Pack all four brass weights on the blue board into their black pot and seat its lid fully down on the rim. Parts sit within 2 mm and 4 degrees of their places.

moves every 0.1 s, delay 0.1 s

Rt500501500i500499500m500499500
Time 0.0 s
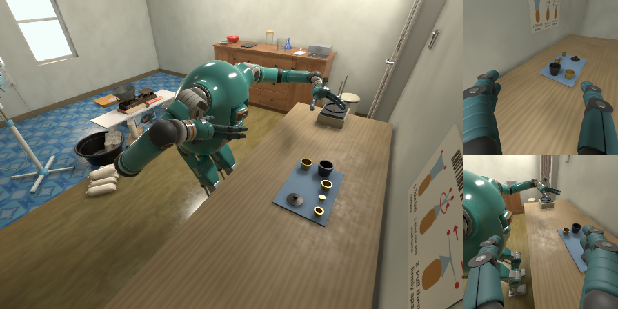C537 R496592411566528570573498432126t500425646i512574647m488574647e410625400 L619618499505529404400508498126t500575645i512426647m488426647e579619617

R505504498t500509500i500491500m500491500
R514510494500500501500t500512500i500488500m500488500
R525518488499501502500t500511500i500489500m500489500
R534525483499502502500t500508499i500490499m500490499
R540529481499502502500t500507500i500489500m500489500e516494486
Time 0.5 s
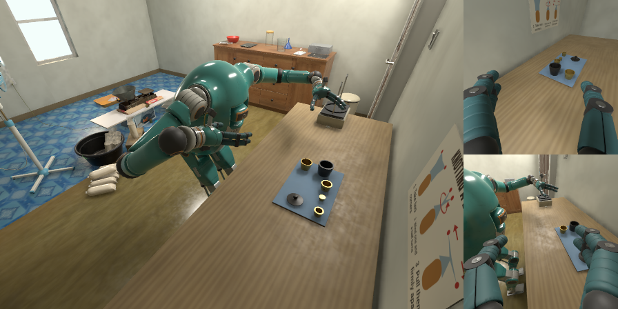C537 R504598407566530569573499431107t500437646i512561647m488561647e413625398 L619618499505529404400508498126t500575645i512426647m488426647e579619617

R543530480499502502500t500506500i500489500m500489500e519492484
R544531480499502502500t500506500i500488500m500488500e523494484
R544531480498502502500t500507500i500489500m500489500e526496484
R545531483498503504500t500507500i500489500m500489500e528494484
R546530487497505506500t500508500i500488500m500488500
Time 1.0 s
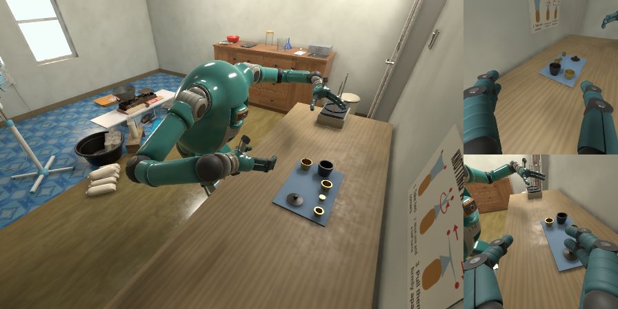C537 R527616396566534567571501430081t500447646i512545647m488545647e425622389 L619618499505529404400508498126t500575645i512426647m488426647e579619617

R549527493494509511500t500509500i500488500m500488500
R551526498492513518500t500509500i500488500m500488500
R548522502491515521500t500509500i500488500m500488500
R545519505491515521500t500509500i500495500m500495500e542479486
R542517505491515521500t500512500i500494500m500494500e550489489
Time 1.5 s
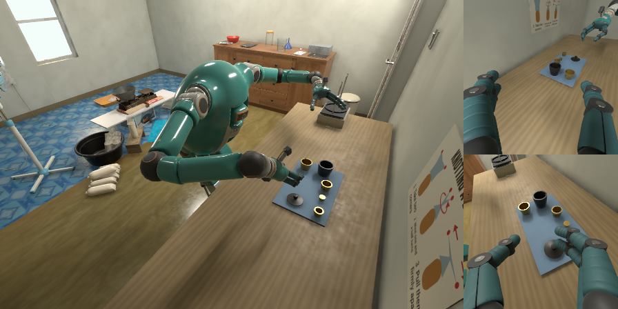C537 R554631394563561548555510417052t500459646i512528647m488528647e442611380 L619618499505529404400508498126t500575645i512426647m488426647e579619617

R540516504491515521500t500512500i500496500m500496500
R536514503491514521500i500499500m500499500
R532511502491512520500t500508498i500492498m500492498
R528511501491510519500t500503500i500499500m500499500
R526511501492509519500t500507499i500494499m500494499
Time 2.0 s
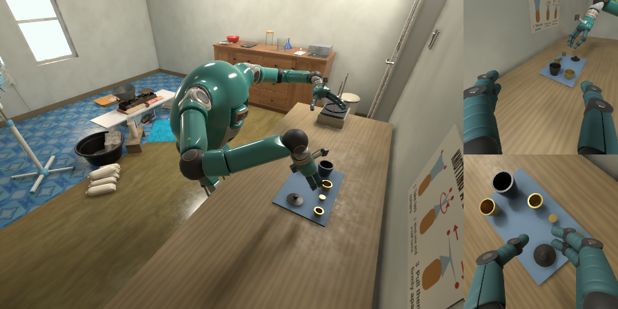C537 R573640395541588523528511405032t500473645i512523646m488523646e473607377 L619618499505529404400508498126t500575645i512426647m488426647e579619617

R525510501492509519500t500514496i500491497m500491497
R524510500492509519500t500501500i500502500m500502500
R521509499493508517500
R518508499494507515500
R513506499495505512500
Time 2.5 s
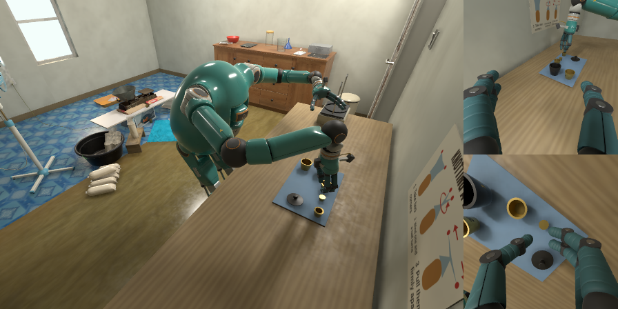C537 R585646394510599505510504401027t500478645i512522646m488522646e504603386 L619618499505529404400508498126t500575645i512426647m488426647e579619617

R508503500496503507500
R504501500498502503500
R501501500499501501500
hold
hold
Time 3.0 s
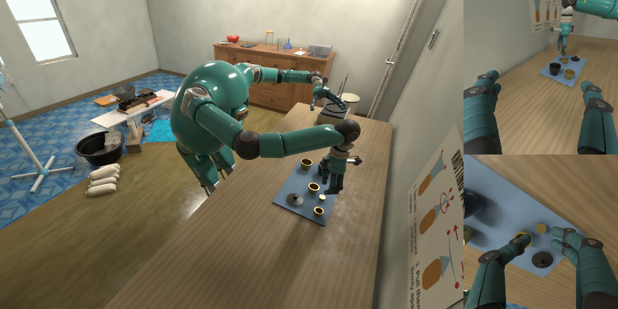C537 R588647394500600500505500400031t500476645i512523646m488523646e514600392 L619618499505529404400508498126t500575645i512426647m488426647e579619617

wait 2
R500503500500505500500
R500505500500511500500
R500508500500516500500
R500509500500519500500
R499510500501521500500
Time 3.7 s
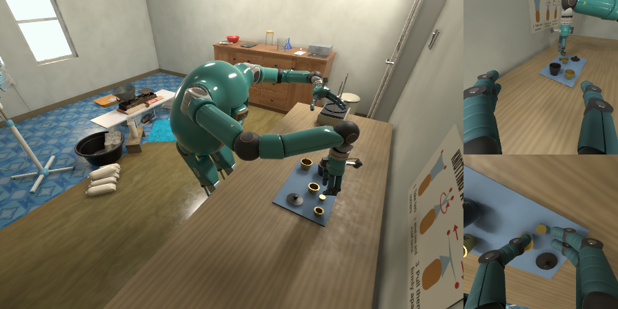C537 R588649394500600500490500401031t500476645i512523646m488523646e514601392 L619618499505529404400508498126t500575645i512426647m488426647e579619617

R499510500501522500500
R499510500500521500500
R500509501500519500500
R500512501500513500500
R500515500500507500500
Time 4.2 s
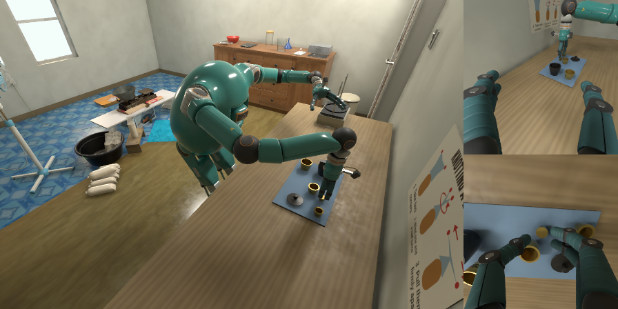C537 R588655394500600500452500412031t500476645i512523646m488523646e513605392 L619618499505529404400508498126t500575645i512426647m488426647e579619617

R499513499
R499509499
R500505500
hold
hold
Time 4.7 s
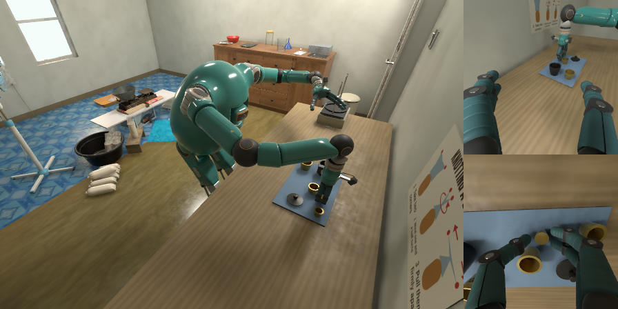C537 R588660394500600500447500415031t500476645i512523646m488523646e513608393 L619618499505529404400508498126t500575645i512426647m488426647e579619617

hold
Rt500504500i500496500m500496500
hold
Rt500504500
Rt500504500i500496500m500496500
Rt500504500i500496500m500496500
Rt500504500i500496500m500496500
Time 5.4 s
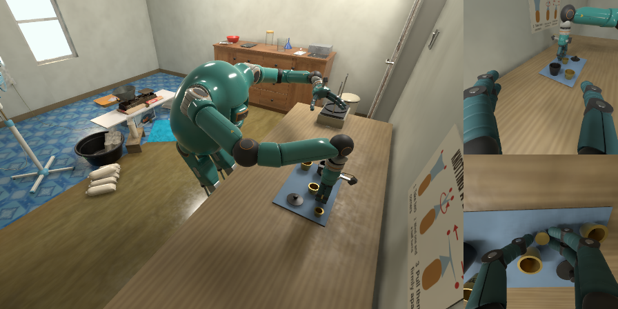C537 R588660394500600500447500415022t500480645i512520646m488520646e513608393 L619618499505529404400508498126t500575645i512426647m488426647e579619617

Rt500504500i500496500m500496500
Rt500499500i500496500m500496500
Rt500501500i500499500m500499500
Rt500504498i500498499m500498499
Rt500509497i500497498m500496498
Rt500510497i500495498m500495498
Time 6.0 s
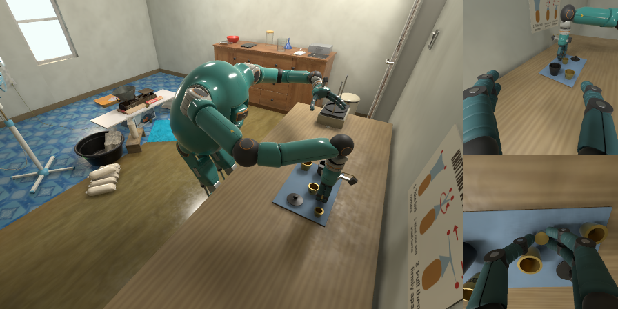C537 R588660394500600500447500415017t500482646i512516647m488516647e513608393 L619618499505529404400508498126t500575645i512426647m488426647e579619617

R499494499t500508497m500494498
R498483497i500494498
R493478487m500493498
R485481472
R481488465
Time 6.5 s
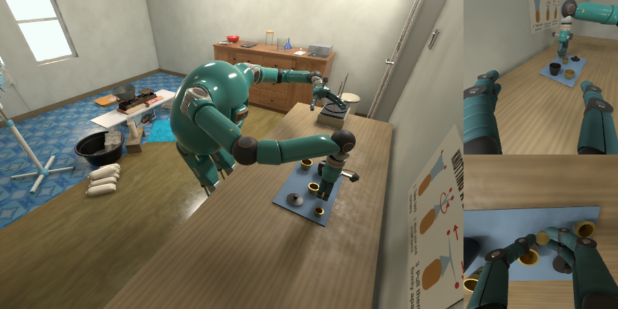C537 R586655391500600500447500415014t500485645i512516646m488516646e512605391 L619618499505529404400508498126t500575645i512426647m488426647e579619617

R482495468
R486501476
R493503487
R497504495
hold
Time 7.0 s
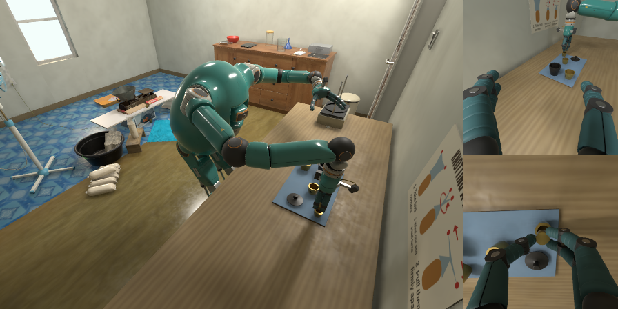C537 R578652377500600501447501415014t500485645i512516646m488516646e505602386 L619618499505529404400508498126t500575645i512426647m488426647e579619617

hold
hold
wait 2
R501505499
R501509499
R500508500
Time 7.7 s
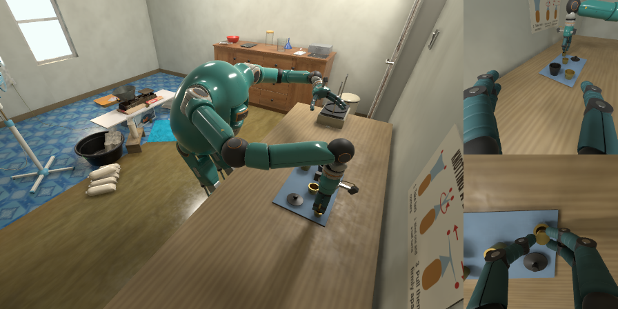C537 R578653377500600500447500415014t500485645i512516646m488516646e504603386 L619618499505529404400508498126t500575645i512426647m488426647e579619617

hold
R500500500
hold
Rt500505498i500495498m500495498
Rt500502500i500498500m500498500
Rt500499500i500501500m500501500
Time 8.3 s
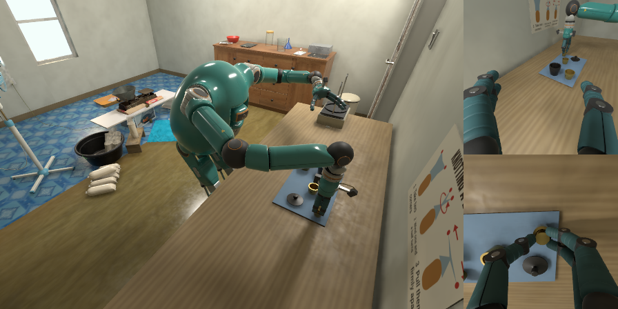C537 R578656377500600500447500415015t500484645i512516646m488516646e505604386 L619618499505529404400508498126t500575645i512426647m488426647e579619617

Rt500498500i500503500m500502500
Rt500497500i500504500m500504500
Rt500496500i500505500m500505500
Rt500489500i500509500m500510500
Ri500508500
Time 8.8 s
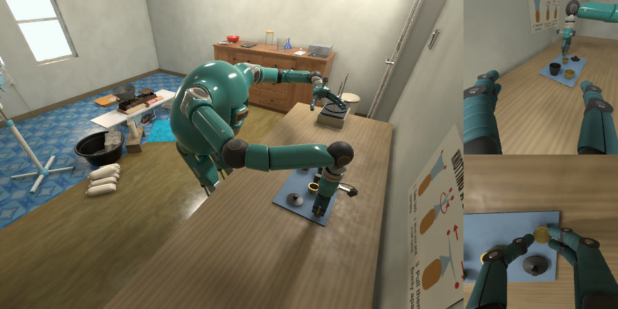C537 R578655377500600500447500415023t500480645i512520646m488520647e505604386 L619618499505529404400508498126t500575645i512426647m488426647e579619617

hold
hold
R500501499i500502500
R500504499
R500507500
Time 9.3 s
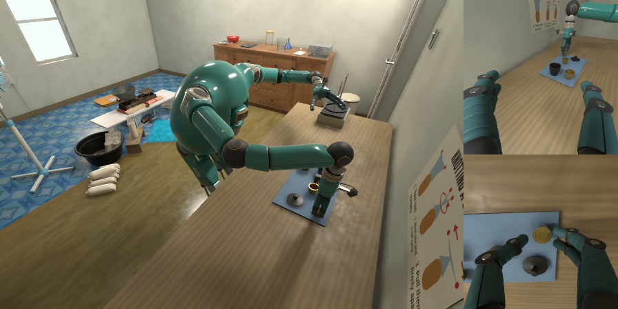C537 R578656376500600500447500415040t500471645i512528646m488528647e505604386 L619618499505529404400508498126t500575645i512426647m488426647e579619617

R500507500
R500506499
hold
hold
hold
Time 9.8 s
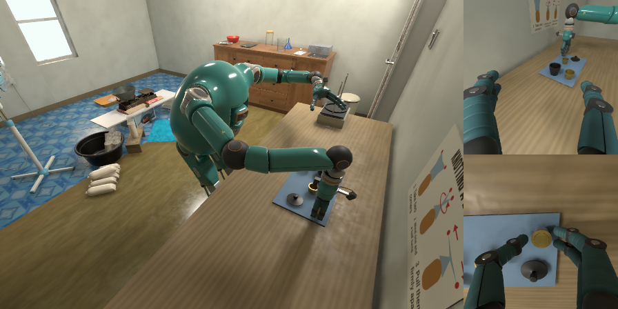C537 R578659376500600500447500415040t500471645i512528646m488528647e504605387 L619618499505529404400508498126t500575645i512426647m488426647e579619617

Rt500505500i500495500m500495500
hold
Rm500495500
Rt500504500i500495500m500495500
Rt500504500i500496500m500495500
Rt500504500i500496500m500495500
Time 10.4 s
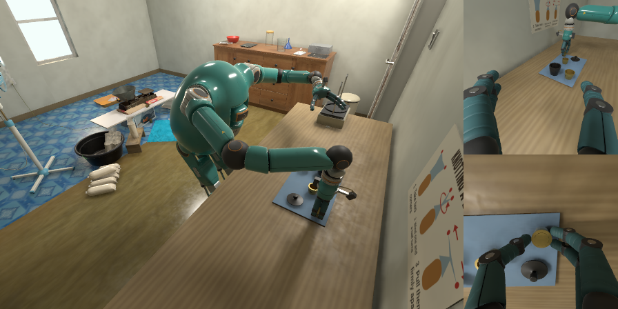C537 R578659376500600500447500415029t500477645i512522646m488522647e504605387 L619618499505529404400508498126t500575645i512426647m488426647e579619617

Rt500499500i500495500m500500499
Rt500503499i500498500m500497499
Rt500508498i500496499m500494498
Rt500511497i500495498m500492498
R500494501t500508497i500496498m500494498
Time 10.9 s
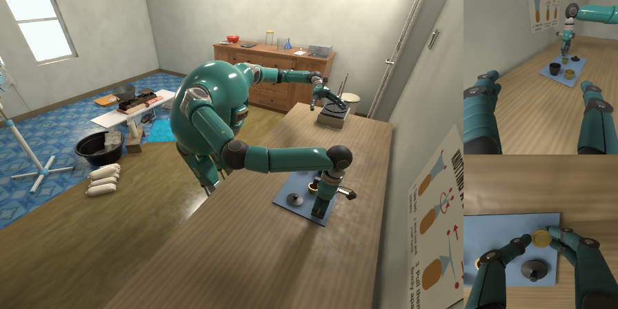C537 R578659376500600500447500415026t500477646i512520647m488521647e504605387 L619618499505529404400508498126t500575645i512426647m488426647e579619617

R500484502t500508497i500495498m500493498
R502476511
R503474525
R505480539t500509497i500494498m500492498
R506491547t500510497i500493498m500491498
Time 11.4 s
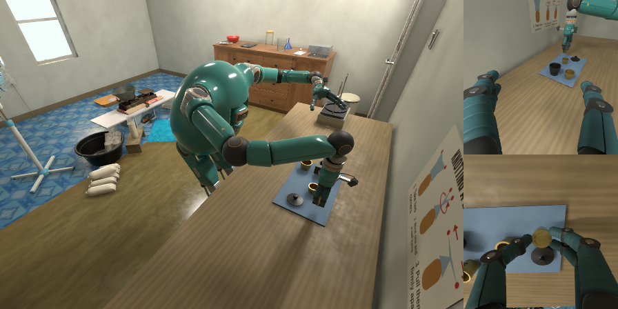C537 R579649384500600500447500415026t500478645i512521646m488521647e505602386 L619618499505529404400508498126t500575645i512426647m488426647e579619617

R506498546t500511497i500492498e511508508
R505500537e510508508
R503502525m500490497e507504505
R501505513
R500505504
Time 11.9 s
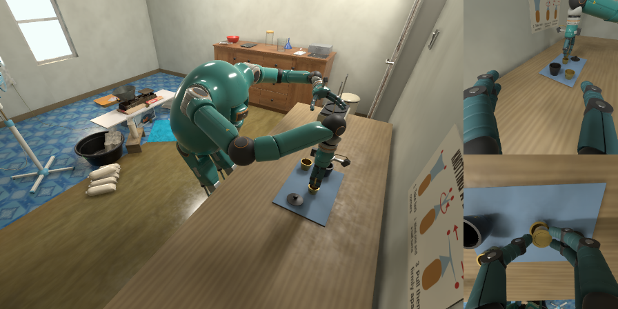C537 R582648403500600500447500415025t500479645i512520646m488521647e509604390 L619618499505529404400508498126t500575645i512426647m488426647e579619617

R500502501
hold
hold
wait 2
R500506500
R500511500
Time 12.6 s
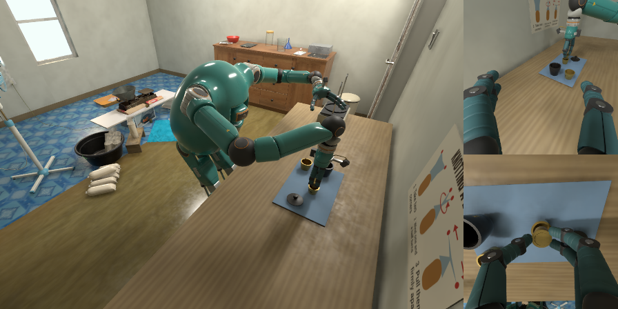C537 R582649404500600500447500415025t500479645i512520646m488521647e510605390 L619618499505529404400508498126t500575645i512426647m488426647e579619617

R500511500
R500507500
hold
hold
hold
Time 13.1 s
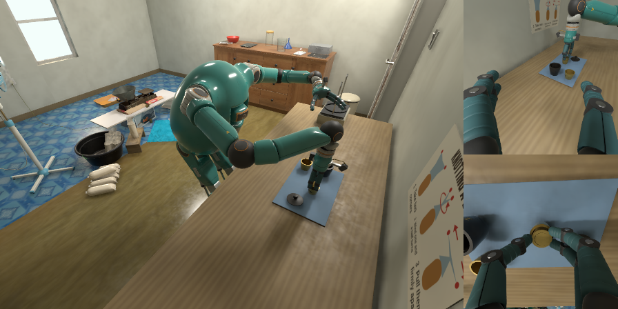C537 R582654404500600500447500415025t500479645i512520646m488521647e509607390 L619618499505529404400508498126t500575645i512426647m488426647e579619617

R500500500t500505499i500496499m500495499
Rt500499500i500499500m500499500
Rt500499500i500502500m500502500
Rt500498500i500503500m500503500
Rt500497500i500504500m500504500
Rt500493500i500508500m500508500
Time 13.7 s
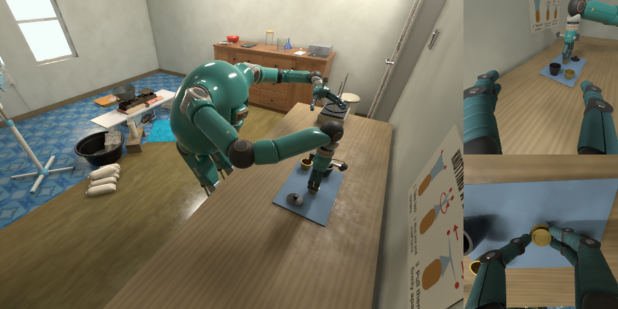C537 R582654404500600500447500415029t500476646i512522647m488522647e509607390 L619618499505529404400508498126t500575645i512426647m488426647e579619617

Rt500491500i500510500m500509500
Ri500508500
hold
hold
hold
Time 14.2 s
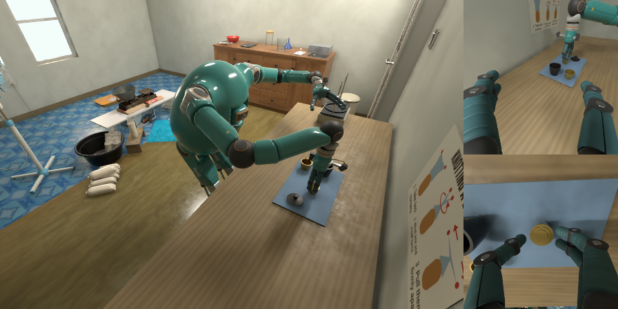C537 R582654404500600500447500415048t500467646i512532647m488532647e509607390 L619618499505529404400508498126t500575645i512426647m488426647e579619617

hold
R500502500
R500506500
R499508500
R499507500
R500504500
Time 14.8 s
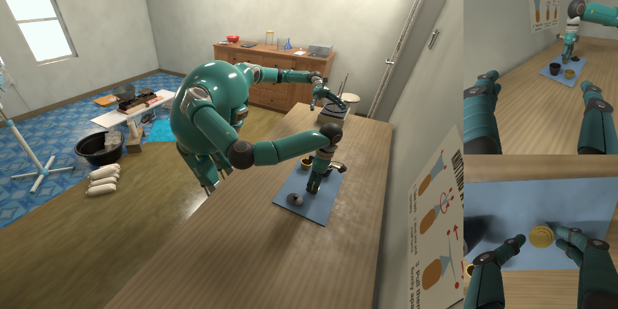C537 R581656404500600500447500415049t500467646i512532647m488532647e509608390 L619618499505529404400508498126t500575645i512426647m488426647e579619617

hold
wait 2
Rt500506500i500495500m500494500
hold
Ri500495500
Rt500506500i500495500m500494500
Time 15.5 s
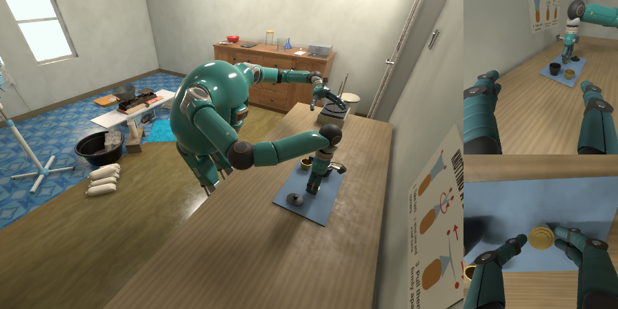C537 R582657404500600500447500415042t500471646i512530647m488529647e509608390 L619618499505529404400508498126t500575645i512426647m488426647e579619617

Rt500506500i500495500m500494500
Rt500501500i500495500m500498500
Rt500504498i500497499m500496498
Rt500510496i500494498m500492497
Rt500517494i500490497m500488496
Rt500517494i500489496m500487496
R500494500
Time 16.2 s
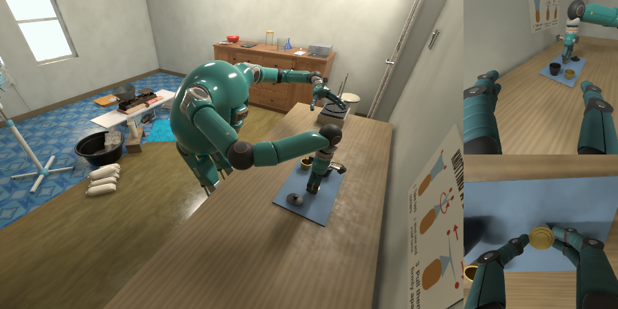C537 R582657404500600500447500415034t500474645i512525647m488525647e509609390 L619618499505529404400508498126t500575645i512426647m488426647e579619617

R500483501t500516495i500488497
R501473508
R501469519e507481502
R502474533e509479504
R503485545e514481508
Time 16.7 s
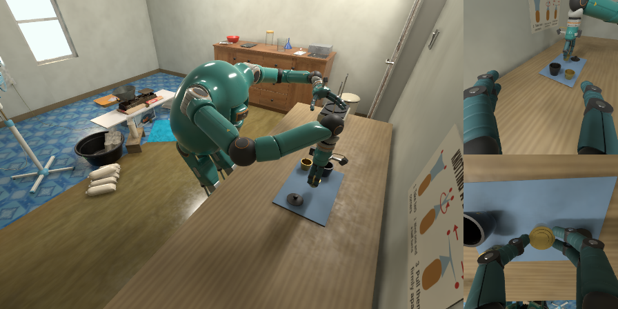C537 R582648408500600500447500415033t500475645i512525646m488525647e510603390 L619618499505529404400508498126t500575645i512426647m488426647e579619617

R504495551e517489512
R504498553
R503499547
R502501537
R502503523
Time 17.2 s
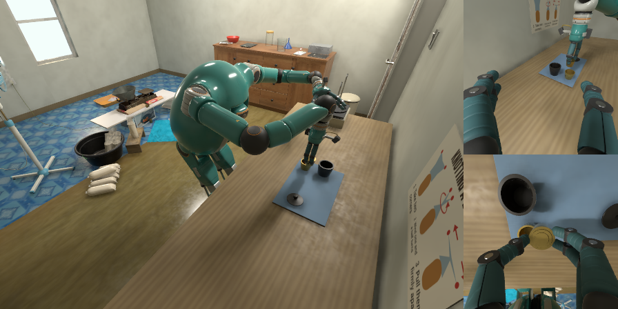C537 R584644434500600500447500415033t500475645i512525647m488525647e520598397 L619618499505529404400508498126t500575645i512426647m488426647e579619617

R501505511
R500504503
hold
hold
R500499500
